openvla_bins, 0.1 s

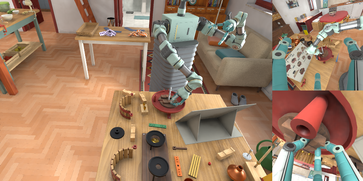R 283 93 1297, -56 66 51, 0 61 -79, 24, tips 0 -34 152, 8 8 147, -12 8 148. L 593 -413 1219, -80 56 -23, -60 -69 41, 142, tips 0 82 147, 71 -41 147, -71 -41 147. Base. Camera 940, 3 -79 -61

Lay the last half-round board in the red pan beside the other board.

127 128 129 128 128 128 17 128 128 128 128 128 128 128 128 128 128 128 128 128 128 128 255 128 128 128 128 128 128 128 128 128 128 128 128
